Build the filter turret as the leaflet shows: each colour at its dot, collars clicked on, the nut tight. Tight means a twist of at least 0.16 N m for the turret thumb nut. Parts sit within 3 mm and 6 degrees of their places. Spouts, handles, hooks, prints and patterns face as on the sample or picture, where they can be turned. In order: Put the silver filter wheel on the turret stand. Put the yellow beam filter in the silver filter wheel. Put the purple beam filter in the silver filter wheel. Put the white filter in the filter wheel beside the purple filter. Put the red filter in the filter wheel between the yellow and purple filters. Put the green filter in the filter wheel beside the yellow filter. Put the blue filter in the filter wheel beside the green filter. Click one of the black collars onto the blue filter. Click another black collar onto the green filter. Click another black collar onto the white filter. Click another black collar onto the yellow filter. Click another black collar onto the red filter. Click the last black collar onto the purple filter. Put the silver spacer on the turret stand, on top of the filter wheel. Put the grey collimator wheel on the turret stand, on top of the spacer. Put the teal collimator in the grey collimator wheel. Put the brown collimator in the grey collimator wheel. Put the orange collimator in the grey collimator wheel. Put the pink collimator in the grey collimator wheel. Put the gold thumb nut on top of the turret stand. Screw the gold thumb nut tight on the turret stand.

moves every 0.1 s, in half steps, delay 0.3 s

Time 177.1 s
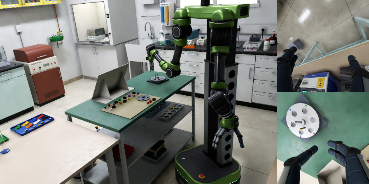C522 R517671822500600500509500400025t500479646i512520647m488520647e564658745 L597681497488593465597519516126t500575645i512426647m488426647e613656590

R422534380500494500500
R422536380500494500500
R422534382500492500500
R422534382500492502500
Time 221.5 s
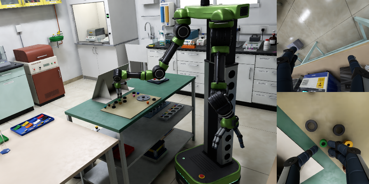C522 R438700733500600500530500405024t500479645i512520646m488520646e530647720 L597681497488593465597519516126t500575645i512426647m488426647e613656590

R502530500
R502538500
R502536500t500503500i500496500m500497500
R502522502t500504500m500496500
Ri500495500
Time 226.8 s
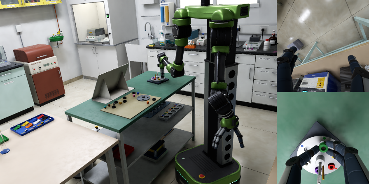C522 R547698845500600500495500400014t500484645i512516647m488515646e573658747 L597681497488593465597519516126t500575645i512426647m488426647e613656590

Rt500499500i500501500m500501500
Rt500498500i500502500m500502500
Rt500498500i500503500m500503500
hold
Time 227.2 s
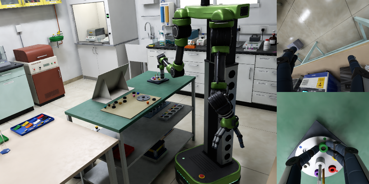C522 R546701845500600500495500400015t500483645i512516647m488515646e572658747 L597681497488593465597519516126t500575645i512426647m488426647e613656590

Ri500502500
Ri500502500
hold
R502490498
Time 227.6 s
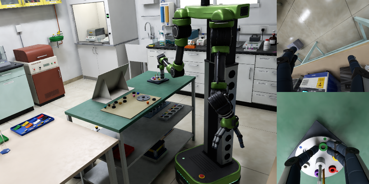C522 R546701845500600500495500400020t500481645i512518647m488518646e572658747 L597681497488593465597519516126t500575645i512426647m488426647e613656590

R500476498
R487464481m500501500
R463458455500504500500t500499500m500502500
R442466427500506500500
R426480405500506500500t500499500
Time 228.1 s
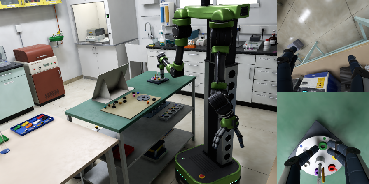C522 R546698845500600500495500400021t500480645i512520647m488518646e572658747 L597681497488593465597519516126t500575645i512426647m488426647e613656590

R419494396500506500500t500499500
R416500393
R416504393
R416506393
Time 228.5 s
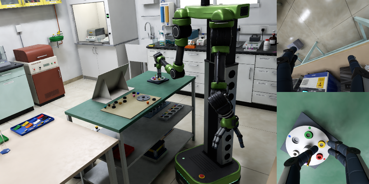C522 R536693833500600501492501400023t500479645i512520647m488520646e572660741 L597681497488593465597519516126t500575645i512426647m488426647e613656590

R416506393
R416506393498498502500
R416506393
R416506393498496502500
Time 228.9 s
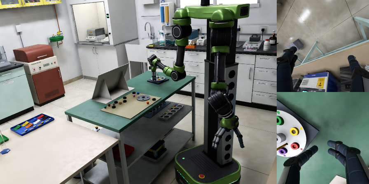C522 R522694815501600501491501400024t500479645i512520647m488520646e573661733 L597681497488593465597519516126t500575645i512426647m488426647e613656590

R414506393
R414506391500496500500
R416506393500496500500
R416504393500496502500
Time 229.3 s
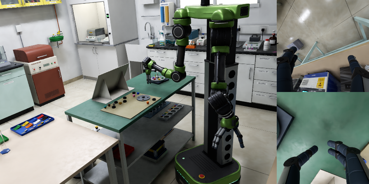C522 R510695799500600501492501400024t500479645i512520647m488520646e573661729 L597681497488593465597519516126t500575645i512426647m488426647e613656590

R415506395498496502500
R417510396498496502500
R431516412
R451522436
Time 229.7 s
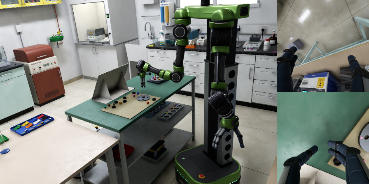C522 R493696779500600501494501400024t500479645i512520647m488520646e570661727 L597681497488593465597519516126t500575645i512426647m488426647e613656590

R472520462
R487512483
hold
R500502500
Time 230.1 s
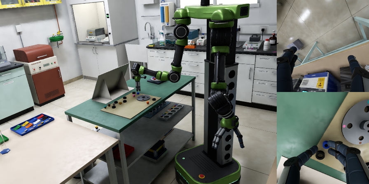C522 R482699765500600501496501400024t500479645i512520647m488520646e564660727 L597681497488593465597519516126t500575645i512426647m488426647e613656590

hold
hold
R502512502
R500524502498500500500
R500534502
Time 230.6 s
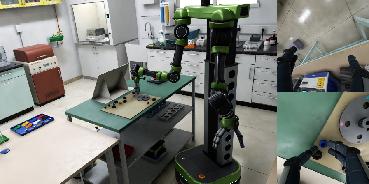C522 R481700763500600501496501400024t500479645i512520647m488520646e563660726 L597681497488593465597519516126t500575645i512426647m488426647e613656590

R500534502t500504500i500496500m500496500
Ri500495500
R502510502t500505500i500495500m500495500
Rt500504500i500496500m500495500
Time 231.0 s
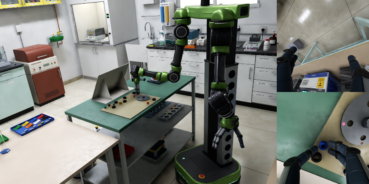C522 R481704763500600500496500400024t500479645i512520647m488520646e563660726 L597681497488593465597519516126t500575645i512426647m488426647e613656590

Rt500503499i500497499m500498499
Rt500507497i500495498m500495498
Rt500510496i500493497m500493497
Ri500493497
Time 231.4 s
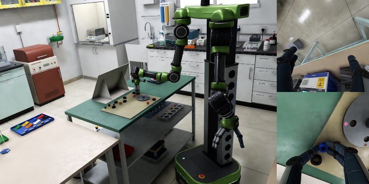C522 R481706763500600500496500400015t500483646i512515647m488516647e563660726 L597681497488593465597519516126t500575645i512426647m488426647e613656590

Ri500492497m500492497
R503490505
R506476509t500509497
R521462530
R542454560500502500500
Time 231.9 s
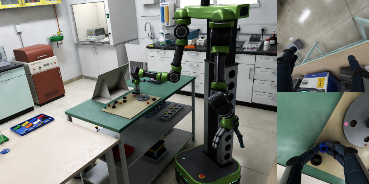C522 R481706763500600500496500400013t500484645i512515646m488515646e563660726 L597681497488593465597519516126t500575645i512426647m488426647e613656590

R561450588500504500500
R572452607500506500500
R579454614500506500500
R581456616502506500500
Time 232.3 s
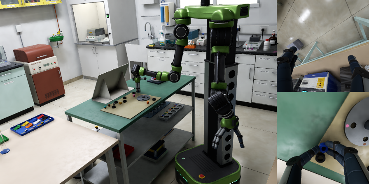C522 R483701768500600500495500400013t500485645i512515646m488515646e564660727 L597681497488593465597519516126t500575645i512426647m488426647e613656590

R581456616502506498500
R581456616502506498500
R580456618502506498500
R580458618
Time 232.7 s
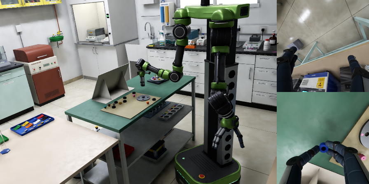C522 R494694783500600499492499400013t500485645i512515646m488515646e568661729 L597681497487593465597519516126t500575645i512426647m488426647e613656590

R582458619500504500500
R582458619
R582456619
R581456616
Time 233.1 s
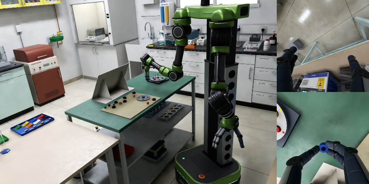C522 R508686805500600500489500401013t500485645i512515646m488515646e567660734 L597681497488593465597519516126t500575645i512426647m488426647e613656590

R581456616
R581456616502498498500
R582462619502496498500
R582470619502494500500
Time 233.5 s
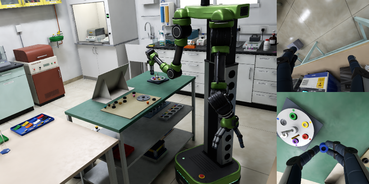C522 R520680822500600499488499401013t500485645i512515646m488515646e566658744 L597681497487593465597519516126t500575645i512426647m488426647e613656590

R576502609502492500500
R565546591502486500500
R547590563502482500500
R528618536502478500500
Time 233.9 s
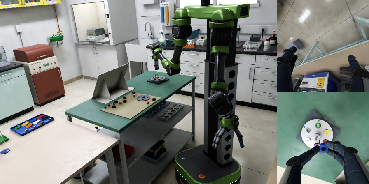C522 R535673844500600499490499401013t500485645i512515646m488515646e565654756 L597681497488593465597519516126t500575645i512426647m488426647e613656590

R512618514502482500500
R504598501502488500500
R500566498
R500536498
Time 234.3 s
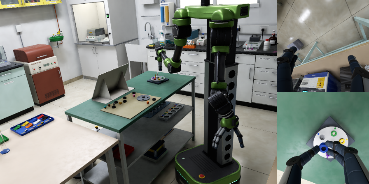C522 R543684857500600500499500400013t500485645i512515646m488515646e568653761 L597681497488593465597519516126t500575645i512426647m488426647e613656590

hold
hold
hold
hold
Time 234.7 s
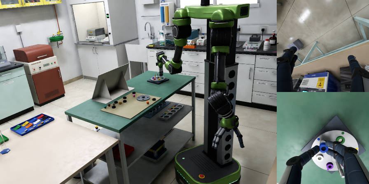C522 R544697857500600500504500400013t500485645i512515646m488515646e570654758 L597681497488593465597519516126t500575645i512426647m488426647e613656590

R502504500
R502510498
R504514499
R504514501t500507497i500494498m500494498
R502508500t500502499i500498499m500498499
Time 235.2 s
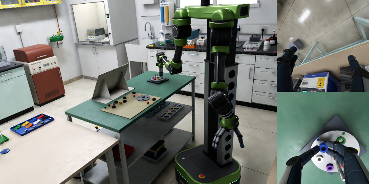C522 R544698857500600500504500400013t500485645i512515646m488515646e570654758 L597681497488593465597519516126t500575645i512426647m488426647e613656590

R502502500t500499500i500501500m500501500
Rt500498500i500502500m500502500
Rt500497500i500503500m500503500
hold
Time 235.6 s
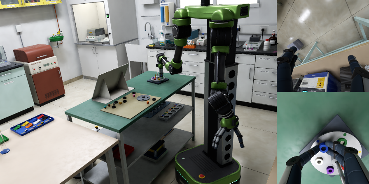C522 R544701857500600500504500400014t500484645i512515646m488515646e570654758 L597681497488593465597519516126t500575645i512426647m488426647e613656590

Ri500502500m500502500
Rt500499500i500502500
Rt500499500i500502500m500501500
R502490500t500499500
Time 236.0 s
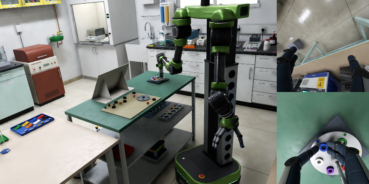C522 R544700857500600500504500400020t500481645i512518646m488518646e570654758 L597681497488593465597519516126t500575645i512426647m488426647e613656590

R500474498
R497456481500504500500
R490442452500510500500t500499500m500501500
R484446418498514500500t500494500i500506500m500506500
R479462391498516500500
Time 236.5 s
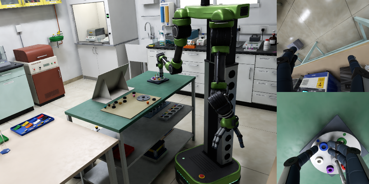C522 R544699857500600500504500400023t500480645i512520646m488519646e570654758 L597681497488593465597519516126t500575645i512426647m488426647e613656590

R476482374498516500500i500504500
R474498365500516500500
R474504363500516500500
R474506363498514500500
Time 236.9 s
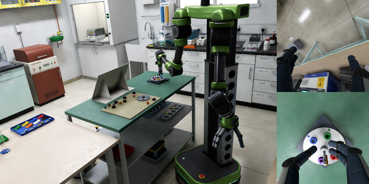C522 R541691846500600500498500400031t500475645i512524646m488524646e570657750 L597681497488593465597519516126t500575645i512426647m488426647e613656590

R474508363498512502500
R474508363498508502500
R474508363498506500500
R474508363498504500500
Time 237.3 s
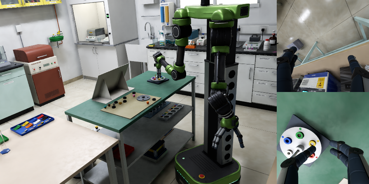C522 R537691824501600501489501401034t500474645i512525646m488525646e574661734 L597681497488593465597519516126t500575645i512426647m488426647e613656590

R474508365
R474508365498498502500
R474508365498494502500
R472508365498490502500
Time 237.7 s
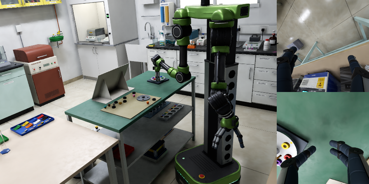C522 R532692800500600501484501401034t500474645i512525646m488525646e582662720 L597681497488593465597519516126t500575645i512426647m488426647e613656590

R472508365498488500500
R472508365498484500500
R472508365498480500500
R472510363498476502500
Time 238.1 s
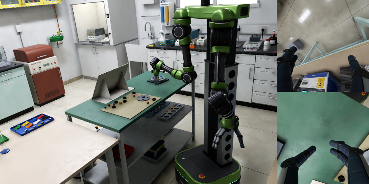C522 R527693778500600501487501401034t500474645i512525646m488525646e594661713 L597681497488593465597519516126t500575645i512426647m488426647e613656590

R472508365498474502500
R472510363496472501500
R472510365496470499500
R473514367496470499500
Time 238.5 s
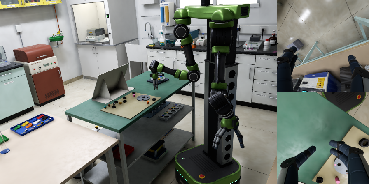C522 R523694755500600501497501400034t500474645i512525646m488525646e603659717 L597681497488593465597519516126t500575645i512426647m488426647e613656590

R476518386496474499500
R482524418498482500500
R490522452498488500500
R496514477
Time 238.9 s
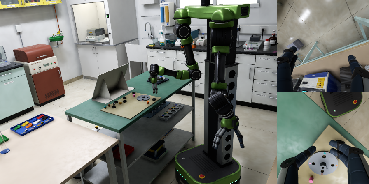C522 R519696735500600501511501401034t500474645i512525646m488525646e604659725 L597681497488593465597519516126t500575645i512426647m488426647e613656590

hold
hold
hold
hold
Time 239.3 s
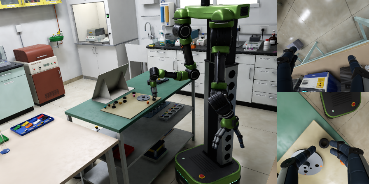C522 R516699721500600501521501402034t500474645i512525646m488525646e601660728 L597681497488593465597519516126t500575645i512426647m488426647e613656590

R500500502
hold
R499500504
R499502504
hold
R500500502
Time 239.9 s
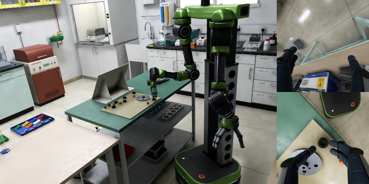C522 R516700721500600500522500402034t500474645i512525646m488525646e601660728 L597681497488593465597519516126t500575645i512426647m488426647e613656590

hold
hold
R502516502
R502530502
R504540503
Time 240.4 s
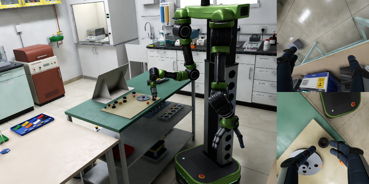C522 R515700721500600500522500402034t500474645i512525646m488525646e600660728 L597681497488593465597519516126t500575645i512426647m488426647e613656590

R502536502t500503500i500496500m500497500
R502524502t500504500i500495500m500496500
Rm500496500
R502502502t500504500i500497500m500496500
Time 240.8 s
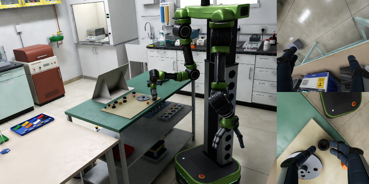C522 R516704721500600500522500402034t500474645i512525646m488525646e601660728 L597681497488593465597519516126t500575645i512426647m488426647e613656590

Rt500501500m500499500
Rt500505499i500495499m500497499
Rt500509497i500492498m500494498
hold
Rt500510497i500491497m500492498
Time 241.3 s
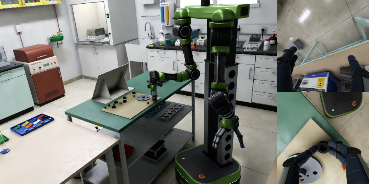C522 R515706721500600500522500402027t500477645i512521647m488522646e602659728 L597681497488593465597519516126t500575645i512426647m488426647e613656590

R501492506500502502500
R504480513
R509470538500508500500
R518470579500516500500
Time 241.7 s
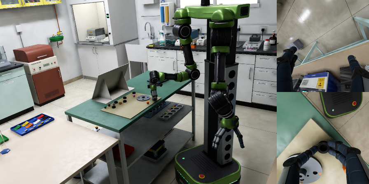C522 R515706721500600500522500402024t500479645i512520647m488520646e602659728 L597681497488593465597519516126t500575645i512426647m488426647e613656590

R526474614500524500500
R530480636500530500500
R531484644500530500500
R532486646500530500500
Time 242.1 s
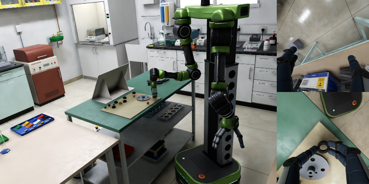C522 R516703727500600500518500402024t500479645i512520647m488520646e603659727 L597681497488593465597519516126t500575645i512426647m488426647e613656590

R532488646502528500500
R534488648502524500500
R534488648502520500500
R534488650502516498500
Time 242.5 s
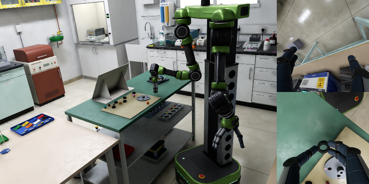C522 R522699752500600498499498400024t500479645i512520647m488520646e605659718 L597681497487593465597519516126t500575645i512426647m488426647e613656590

R534488650502512498500
R534488650502508498500
R534488650
R534488650
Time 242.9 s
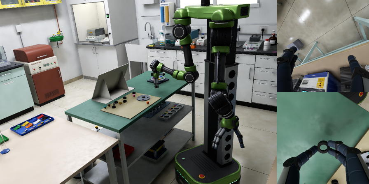C522 R527697776500600499488498401024t500479645i512520647m488520646e596660713 L597681497487593465597519516126t500575645i512426647m488426647e613656590

R534488650502498500500
R532488650504494501500
R532488648502492500500
R532488648502490500500
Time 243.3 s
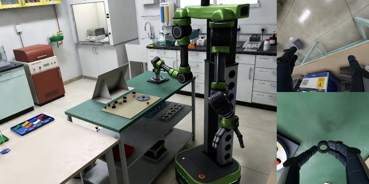C522 R532696800500600498485499401024t500479645i512520647m488520646e584662718 L597681497487593465597519516126t500575645i512426647m488426647e613656590

R534486648502488500500
R534486648502486500500
R532492646502484500500
R533500642502482500500
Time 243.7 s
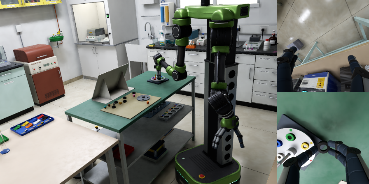C522 R537694825500600499490499401024t500479645i512520647m488520646e575661732 L597681497487593465597519516126t500575645i512426647m488426647e613656590

R529512621502484500500
R521524585502486500500
R512528547
hold
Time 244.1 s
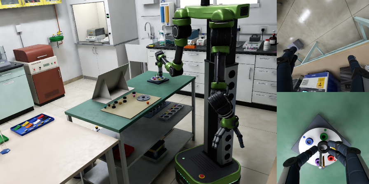C522 R542693849500600499499499400024t500479645i512520647m488520646e570657751 L597681497488593465597519516126t500575645i512426647m488426647e613656590

R503508507
hold
hold
hold
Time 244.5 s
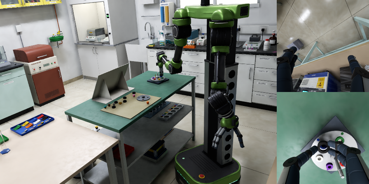C522 R544697857500600499504499400024t500479645i512520647m488520646e570654759 L597681497488593465597519516126t500575645i512426647m488426647e613656590

hold
hold
R502498498
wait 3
R500500500
R496500499
R496502499
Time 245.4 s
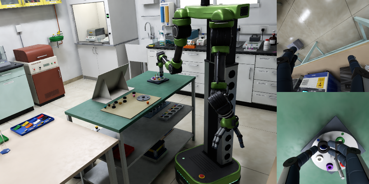C522 R544697857500600500504500400024t500479645i512520647m488520646e570654758 L597681497488593465597519516126t500575645i512426647m488426647e613656590

R498504500
R500512500
R502520498t500507498i500492498m500495499
R502516498t500502499i500497499m500498499
Rt500499500i500501500m500501500
